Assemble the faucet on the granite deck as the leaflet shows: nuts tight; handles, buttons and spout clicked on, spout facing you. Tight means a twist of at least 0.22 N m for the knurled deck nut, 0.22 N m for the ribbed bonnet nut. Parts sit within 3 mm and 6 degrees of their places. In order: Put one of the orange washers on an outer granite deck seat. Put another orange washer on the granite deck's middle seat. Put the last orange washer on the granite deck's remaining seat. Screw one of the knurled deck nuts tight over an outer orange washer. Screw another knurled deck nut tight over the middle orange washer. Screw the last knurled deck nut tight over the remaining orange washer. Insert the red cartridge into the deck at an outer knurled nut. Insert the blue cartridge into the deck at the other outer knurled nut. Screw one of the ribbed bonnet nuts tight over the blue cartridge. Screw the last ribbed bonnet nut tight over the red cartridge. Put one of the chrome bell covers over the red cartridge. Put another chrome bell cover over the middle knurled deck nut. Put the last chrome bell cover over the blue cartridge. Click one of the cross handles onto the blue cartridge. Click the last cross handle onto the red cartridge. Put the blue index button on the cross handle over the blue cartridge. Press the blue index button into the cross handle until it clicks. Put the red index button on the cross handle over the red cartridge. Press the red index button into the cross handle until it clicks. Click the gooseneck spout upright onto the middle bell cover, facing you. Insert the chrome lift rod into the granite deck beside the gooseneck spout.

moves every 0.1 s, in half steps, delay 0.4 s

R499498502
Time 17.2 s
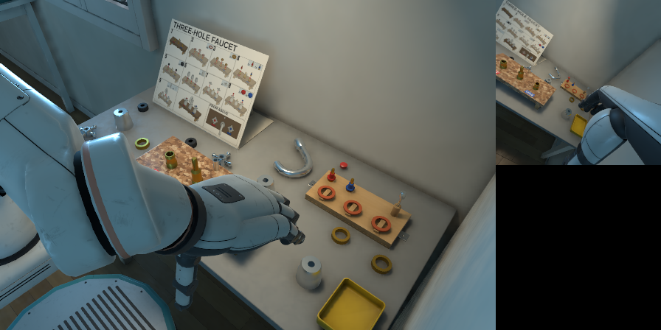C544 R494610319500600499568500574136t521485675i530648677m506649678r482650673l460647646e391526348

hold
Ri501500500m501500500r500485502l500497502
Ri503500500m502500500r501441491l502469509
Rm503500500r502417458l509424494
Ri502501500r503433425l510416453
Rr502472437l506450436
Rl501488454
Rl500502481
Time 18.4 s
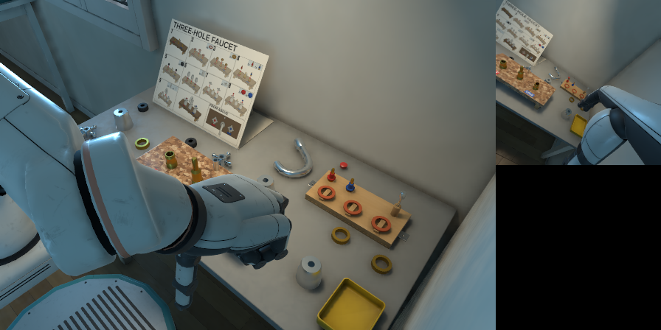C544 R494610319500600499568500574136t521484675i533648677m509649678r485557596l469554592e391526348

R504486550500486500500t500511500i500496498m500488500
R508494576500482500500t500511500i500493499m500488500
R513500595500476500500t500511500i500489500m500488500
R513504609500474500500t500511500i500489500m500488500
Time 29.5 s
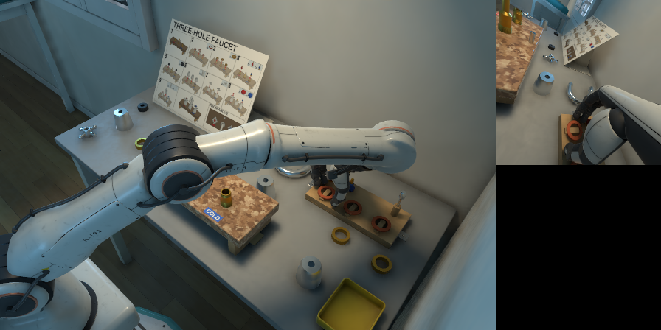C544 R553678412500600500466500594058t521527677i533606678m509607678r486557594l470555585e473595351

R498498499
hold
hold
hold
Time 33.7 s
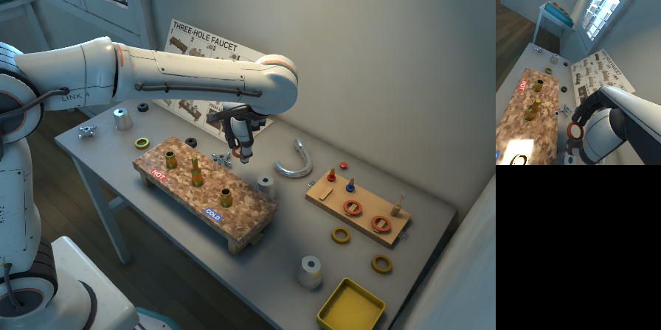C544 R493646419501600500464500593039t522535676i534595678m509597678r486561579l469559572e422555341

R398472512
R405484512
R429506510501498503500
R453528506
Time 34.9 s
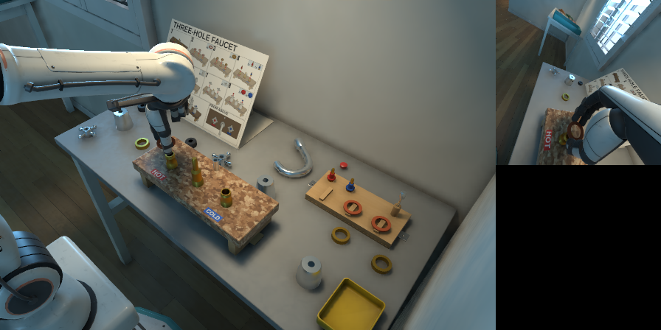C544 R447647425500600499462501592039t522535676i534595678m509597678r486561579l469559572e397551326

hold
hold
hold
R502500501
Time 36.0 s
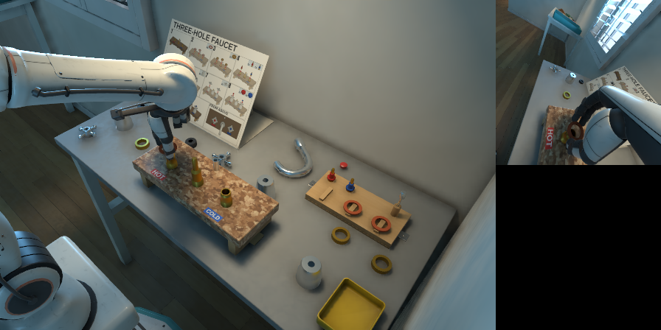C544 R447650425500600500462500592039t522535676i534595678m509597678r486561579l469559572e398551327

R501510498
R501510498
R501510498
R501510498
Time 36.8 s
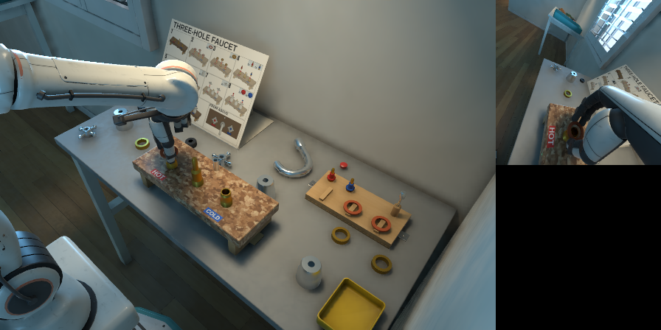C544 R448654425500600500462500592039t522535676i534595678m509597678r486561579l469559572e399551328

R499510497501500498500
R500508500
R500510500
R501510498
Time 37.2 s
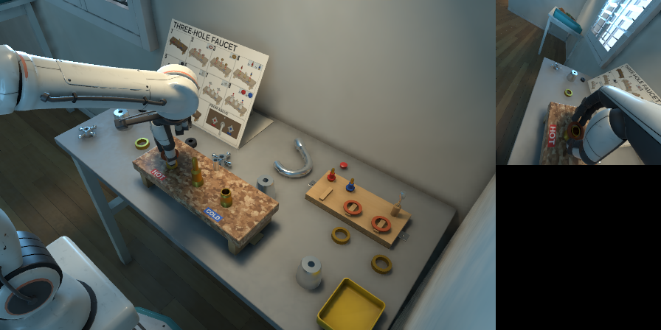C544 R448657425500600500462500592039t522535676i534595678m509597678r486561579l469559572e400551329

R501510498
R501510498
R498512499
R498510499
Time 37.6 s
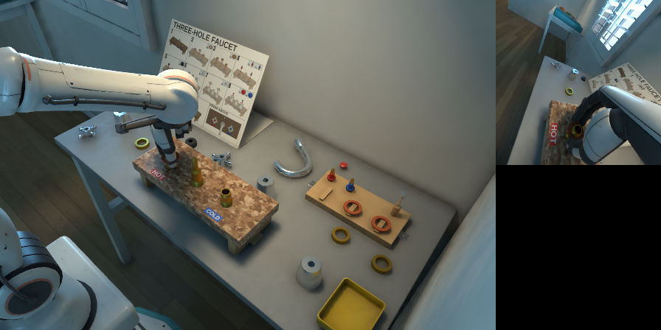C544 R448659425500600500462500592039t522535676i534595678m509597678r486561579l469559572e400551329

R501508498
R501506498
R501506498
R500506500
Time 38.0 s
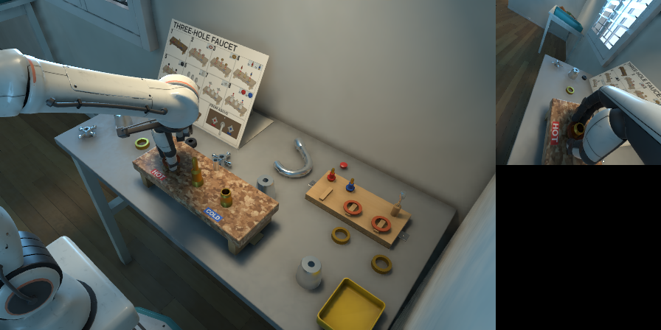C544 R448662425500600500462500592039t522535676i534595678m509597678r486561579l469559572e401551330

R500506500
R501498498
hold
hold
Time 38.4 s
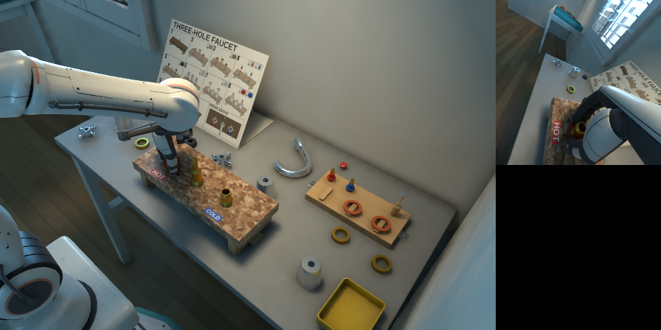C544 R448663425500600500462500592039t522535676i534595678m509597678r486561579l469559572e402551331

hold
hold
hold
Rt501509499m500495498
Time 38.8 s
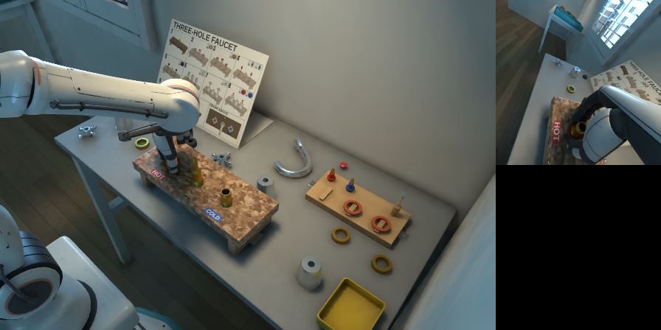C544 R448664425500600500462500592039t522535676i534595678m509597678r486561579l469559572e402551331

Rt501504499i500498499m500498499
Rt500499500i500501500m500501500
R498498499i500501500
Rt500499500i500502500m500502500
Rt500498500i500502500m500502500
R501498498t500496500i500504500m500504500
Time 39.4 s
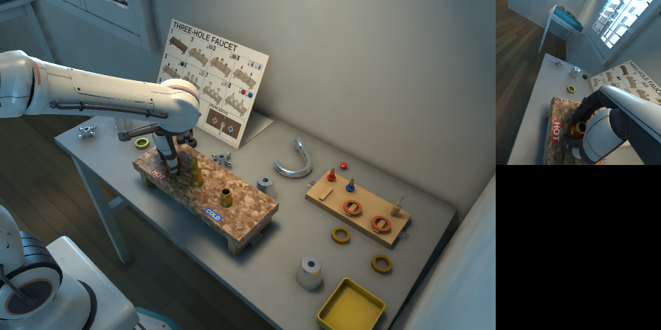C544 R448664425500600500462500592040t522535677i534595678m509597678r486561579l469559572e402551331

Ri500506500r500498506l501498505
Rt500498500r500498505l500498504
Ri500502500m500501500r500497509l501498508
Rr500500505
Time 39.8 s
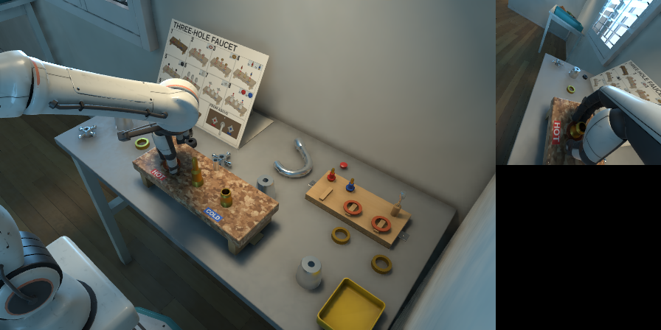C544 R448664425500600500462500592045t522532677i534598678m509600678r486561579l469559572e402551331

R501482498r500501505l500500504
R501460498t500499500i500501500m500502500r500500503l500500503
R501434498500512500500t500497500i500504500m500504500r500498504
R499414497499526502500r500499502
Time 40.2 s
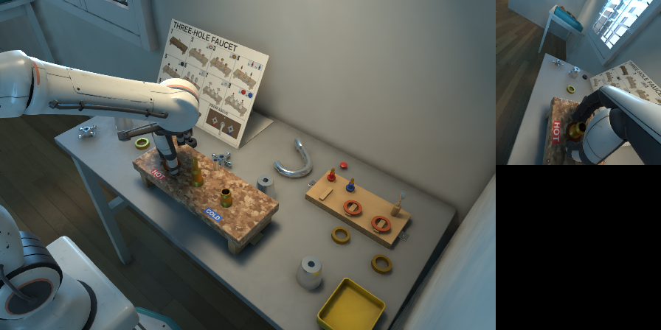C544 R448663425500600500462500592051t522530677i534603678m509603678r486558588l469556580e402551331

R501408498500530500500r500499502l501499501
R508420497500530500500
R530440493500530500500
R557456488500530500500
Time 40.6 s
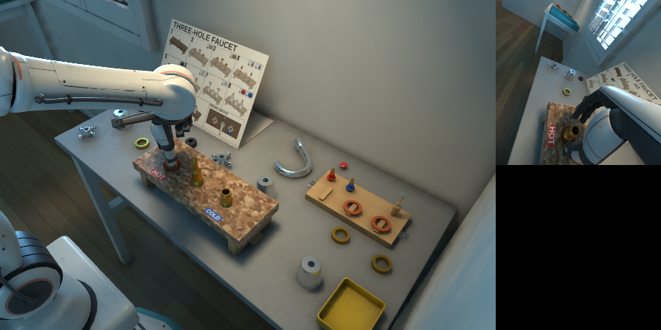C544 R448653425500600500468500595056t522528676i534605678m509606678r486557593l469556583e398551327

R578478482498532499500
R593496479498534499500
R596510478500536500500
R596518478498536499500
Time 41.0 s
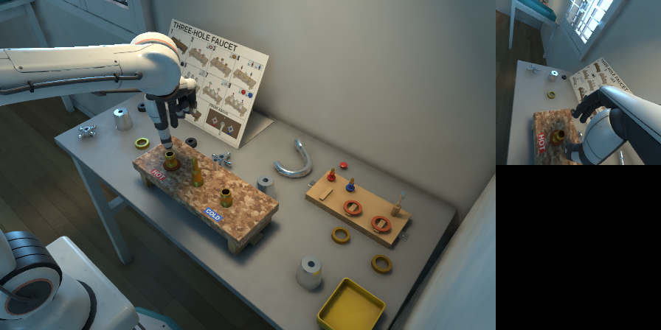C544 R452637424500600501491499600058t522527676i534607678m509607678r486557594l470555584e390552319

R598524477499538497500
R597526479499538497500
R594526477499538497500
R594528477500538496500
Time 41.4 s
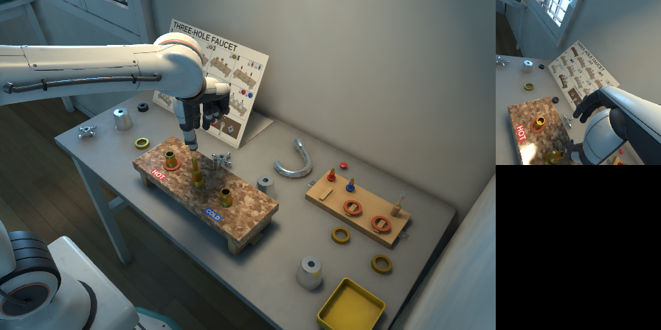C544 R472637420499600500517500599058t522527676i534607678m509607678r486557594l470555584e392552323

R594528477500538496500
R593526479497536496500
R595526480497536496500
R596528478498538495500
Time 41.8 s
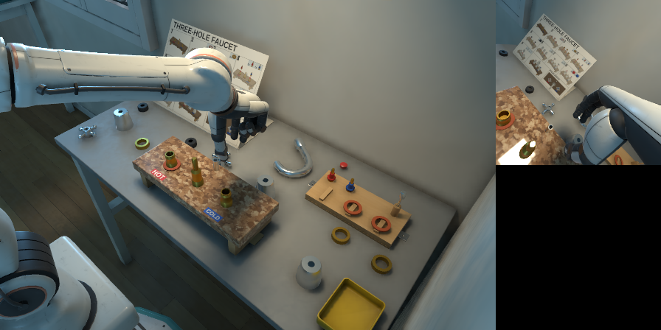C544 R493642415498600500545501589058t522527676i534607678m509607678r486557594l470555584e399551328

R594528477500538496500
R594526477500538496500
R594526477497538496500
R593528479497538496500
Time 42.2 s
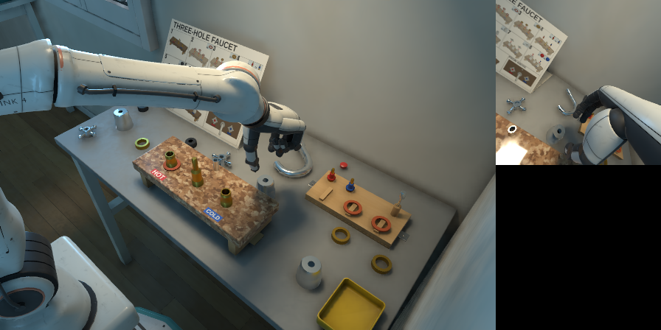C544 R514648411498600500568501574058t522527676i534607678m509607678r486557594l470555584e409552334

R593528479498538495500
R594528477498538495500
R591530478497536496500
R589534477497536496500
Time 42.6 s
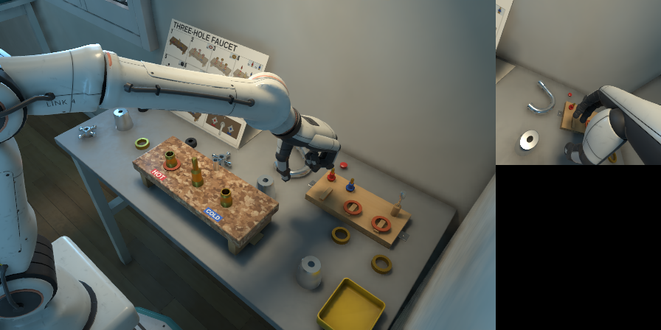C544 R534653406498600500586502551058t522527676i534607678m509607678r486557594l470555584e421555339

R583536481498536495500
R569536482498532495500
R546538487499526497500
R524542492499520497500
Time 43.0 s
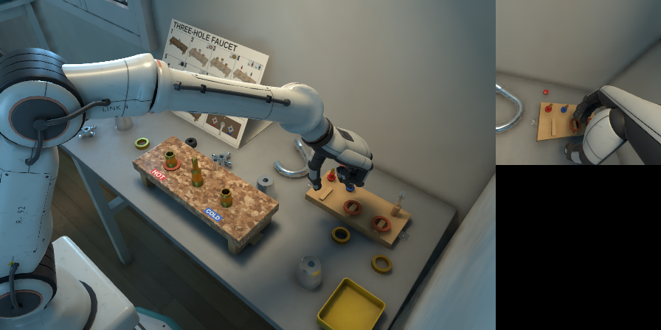C544 R555660402498600500597502525058t522527676i534607678m509607678r486557594l470555584e435560345

R508538497497514496500
R500534500497510496500
R497522501
R496512500
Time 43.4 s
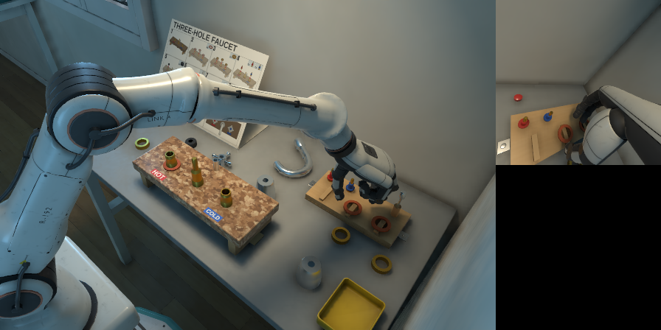C544 R568668399498600501600502503058t522527676i534607678m509607678r486557594l470555584e447568350

hold
hold
hold
hold
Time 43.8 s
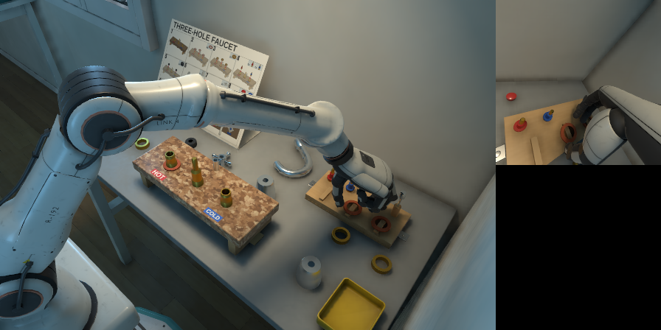C544 R568674399500600500600500497058t522527676i534607678m509607678r486557594l470555584e449570352

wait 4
R497498501
R496502505
R495504506
R495506506
R498506504
R498510499
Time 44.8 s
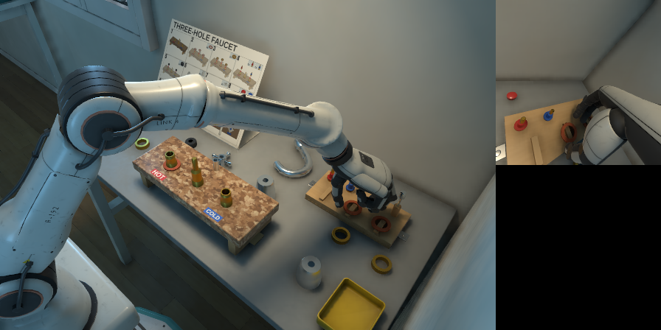C544 R568674399500600500600500497058t522527676i534607678m509607678r486557594l470555584e449570352

R498510499
R498508499
R498506499
R498506499
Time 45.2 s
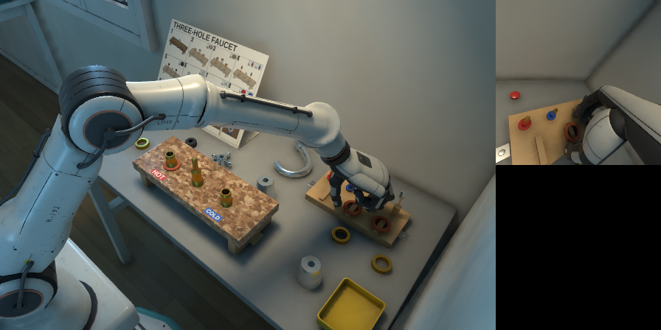C544 R568676400500600500600500497058t522527676i534607678m509607678r486557594l470555584e449571353

R498506499
R498506499
R498506499
R498506499
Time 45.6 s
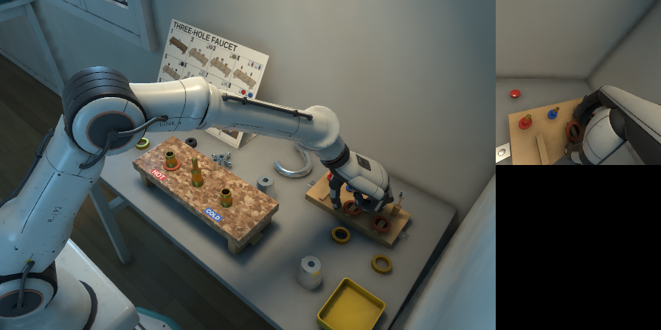C544 R568678400500600500600500497058t522527676i534607678m509607678r486557594l470555584e450572353

R498498499
hold
hold
hold
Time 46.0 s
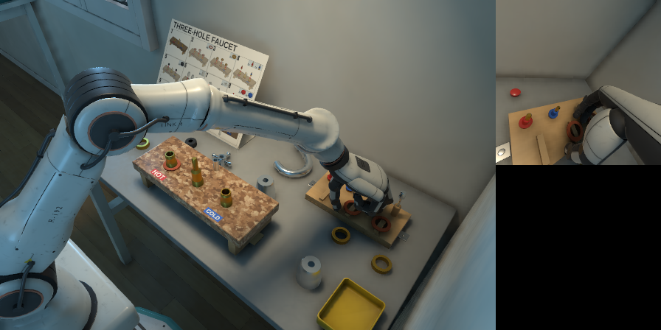C544 R568679400500600500600500497058t522527676i534606678m509607678r486557594l470555584e450572354

hold
Ri499500500
Rt500505500i500495500m500495500
hold
Rt500505500i500495500m500495500
Rt500504500i500495500m500495500
Ri500495500m500495500
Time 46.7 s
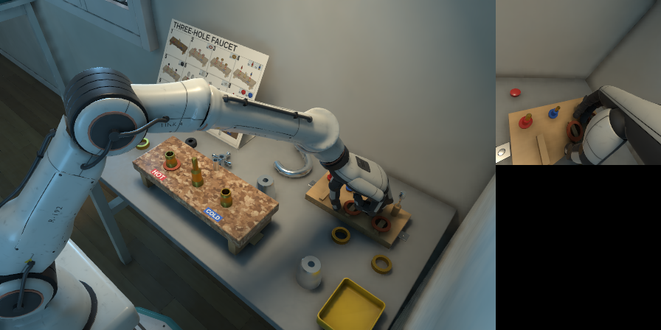C544 R568679400500600500600500497058t522527676i534607678m509607678r486557594l470555584e450572354

Rt499503500i500495500m500495500
Rt499504500i500495500m500495500
Rt500499500i500499500m500499500
Rt501504499i500498499m500499499r500501499
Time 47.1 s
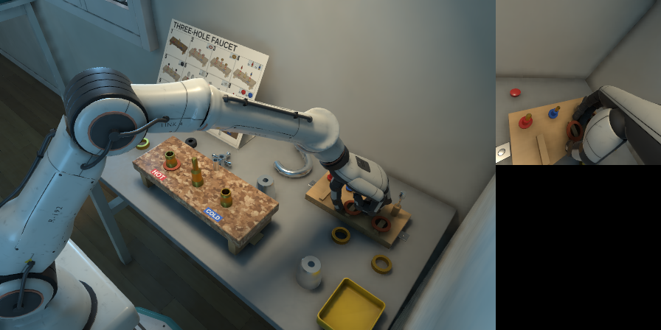C544 R568679400500600500600500497046t522532677i534600678m509600678r486557594l470555584e450572354

Rt501508499i499497499m500498499r500501496l500501497
Rt501511498i499495499m500496499r500500496l501501496
Rm500496499r500500496l501501496
Rt501510498i499494499m500495499r500500496l501501496
Rr500500496
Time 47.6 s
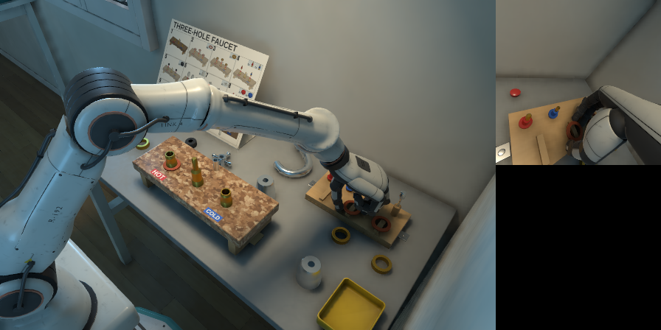C544 R568679400500600500600500497042t521533677i534597678m509596678r486557594l470555584e450572354

Rr499501496l500501497
Rt500510498r499501496l500501497
hold
R498490499m500495498r500501496l500501497
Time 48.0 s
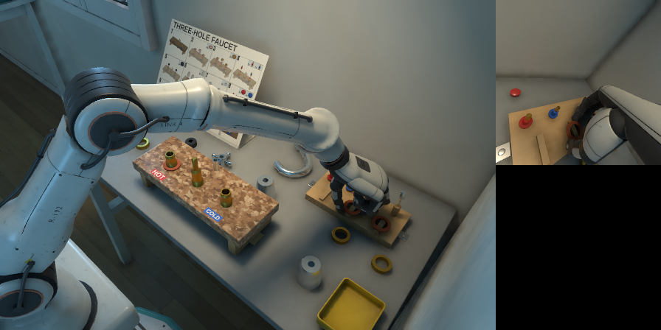C544 R568679400500600500600500497039t522535677i534596678m509596678r486557588l470557579e450572353

R498474499500502500500
R492462498
R479462501500502500500r500502498l500501499
R461462503500502500500
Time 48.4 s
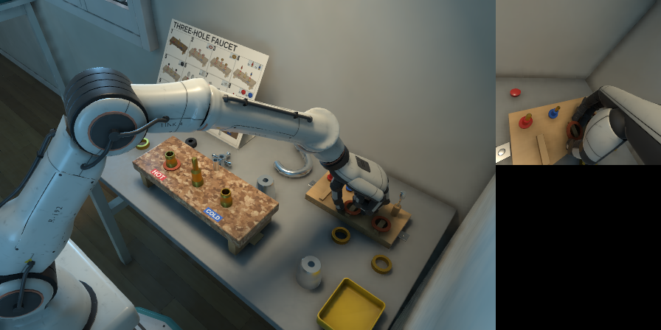C544 R568679400500600500600500497039t522535677i534596678m509595678r486558583l470558575e450572354

R435460506500504500500
R415456505500504500500
R405454507499504502500
R404456509499506502500
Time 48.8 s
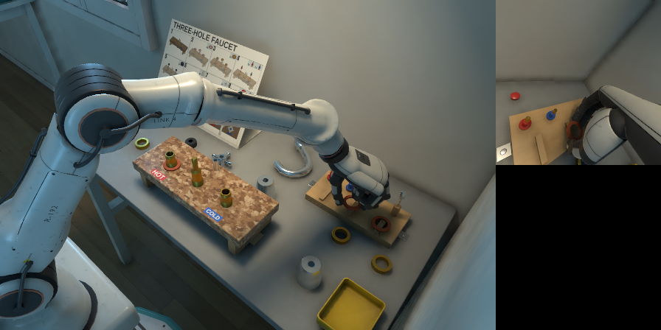C544 R566673400500600500600500496039t522535677i534596678m509595678r486559580l469559573e447569352

R403458508499506502500
R401458507498504504500
R403458508498504504500
R403458508498506504500
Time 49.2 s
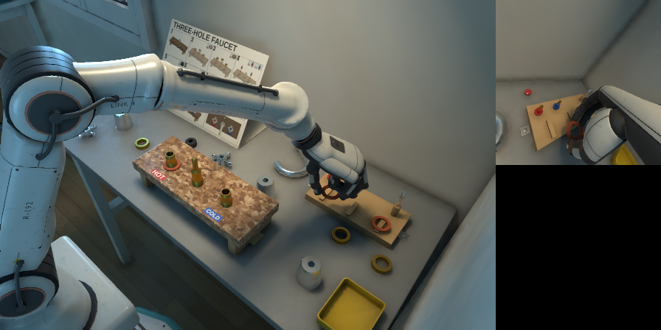C544 R549664402501600501600499493039t522535677i534596678m509595678r486560579l469560573e433561349

R401460507
R401458507500504504500
R403458508500506504500
R403460508498506504500
